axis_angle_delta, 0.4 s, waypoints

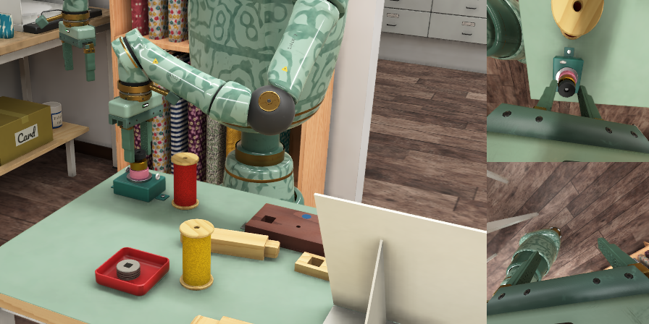R 295 -383 939, 0 0 -100, 0 -100 0, 110. L 397 72 892, 0 0 -100, 95 31 0, 40. Base. Camera 1044 1181 1432, -59 -70 -40, -77 63 3

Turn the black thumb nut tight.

right position: 0.0 0.0 0.0
left position: 0.0 0.0 0.0; rotation: 0.00 0.00 1.00 51.7
base: 0.0 0.0 0.0
